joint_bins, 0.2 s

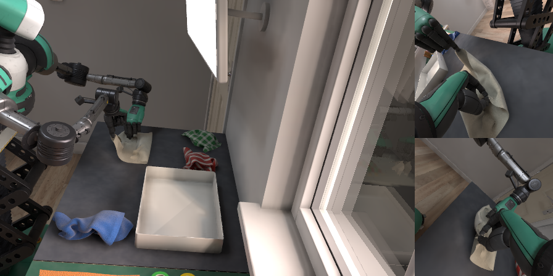R joints 86 29 -82 112 78 -58 -9, 417 86 94, 10 1 -99, 4 100 1, 0, tips 15 39 124, 17 53 125, 7 45 64, -11 43 57, -22 41 52. L joints 47 53 -37 96 95 -88 -82, 470 233 14, 8 3 -100, 31 95 5, 0, tips 16 -40 122, 17 -54 123, 6 -44 65, -10 -40 58, -21 -40 53. Torso joints 186. Base. Camera 620 -1323 808, 10 89 -44, 99 -5 13

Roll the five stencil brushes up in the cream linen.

128 128 128 128 128 128 128 0 128 128 128 128 128 128 128 128 128 128 128 128 128 128 128 128 128 128 129 128 128 129 0 128 128 128 129 129 128 128 127 127 128 128 128 128 128 127 128 128 128 128
